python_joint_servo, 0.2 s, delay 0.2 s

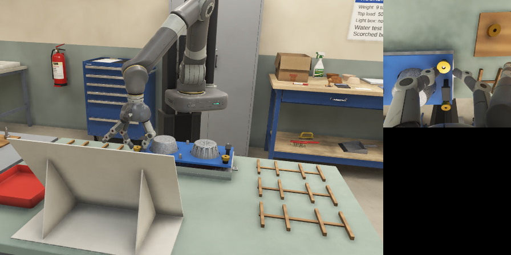R joints 12 34 -44 114 19 53 37, 383 -360 89, 0 1 -100, -60 -80 0, 29, tips 0 -30 176, 30 125 157, 0 23 178, -30 125 156. Torso joints 781. Base. Camera 1504 -612 549, -87 38 -32, 38 92 4
arm.servo_j([0.217, 0.596, -0.762, 1.993, 0.336, 0.924, 0.654])
arm.gripper.move(0.029)
arm.move_thumb(0.000, -0.030, 0.176)
arm.move_index(0.030, 0.125, 0.157)
arm.move_middle(0.000, 0.023, 0.178)
arm.move_ring(-0.030, 0.125, 0.156)
torso.move(0.781)
base.move(0.000, 0.000, 0.000)

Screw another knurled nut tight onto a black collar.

arm.servo_j([0.224, 0.599, -0.730, 1.967, 0.325, 0.916, 0.596])
arm.gripper.move(0.027)
arm.move_thumb(0.000, -0.026, 0.175)
arm.move_index(0.030, 0.124, 0.157)
arm.move_middle(0.000, 0.025, 0.178)
base.move(0.000, 0.000, -0.001)
